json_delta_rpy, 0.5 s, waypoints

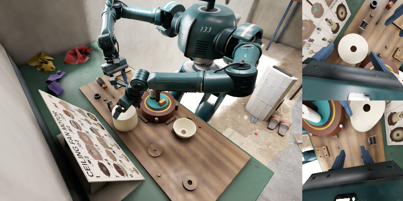R 479 -124 955, 1 31 -95, 100 -3 0, 47. L 551 6 947, 16 -44 -88, -94 -33 -1, 110. Base. Camera 784 460 1485, -46 -54 -71, -75 66 -1

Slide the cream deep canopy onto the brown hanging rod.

{"right": {"position": {"x": 91.3, "y": -128.9, "z": -71.6}, "rotation": {"roll": -17.2, "pitch": 0.4, "yaw": -0.1}}, "left": {"position": {"x": -1.1, "y": -3.9, "z": -2.9}, "rotation": {"roll": -0.1, "pitch": 0.0, "yaw": 0.0}}, "base": {"forward": 0.0, "left": -0.1, "turn_left": 0.0}}
